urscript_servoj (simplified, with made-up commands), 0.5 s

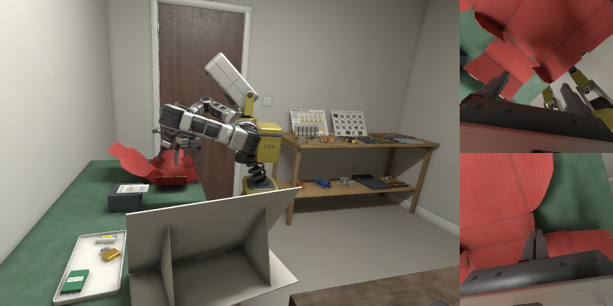R joints 112 47 -125 110 74 -52 59, 504 -197 68, 43 8 -90, 18 -98 0, 2. L joints 107 13 -98 116 100 -83 51, 316 -2 123, 8 5 -100, -76 -65 -9, 105. Torso joints 401. Base. Camera 157 1174 517, -4 -96 -28, -100 3 6
right: servoj([1.9495, 0.8136, -2.1860, 1.9241, 1.2955, -0.9005, 1.0323])
right: rq_move(250)
left: servoj([1.8728, 0.2300, -1.7131, 2.0206, 1.7420, -1.4423, 0.8922])
left: rq_move(13)
set_torso([0.401])
set_base([0.000, 0.000, 0.0000])

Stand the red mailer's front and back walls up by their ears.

right: servoj([1.9479, 0.8127, -2.1857, 1.9278, 1.2855, -0.9016, 1.0428])
right: rq_move(255)
left: servoj([1.8398, 0.1576, -1.8424, 2.1373, 1.4601, -1.3810, 0.6139])
left: rq_move(0)
set_base([0.000, 0.000, -0.0001])
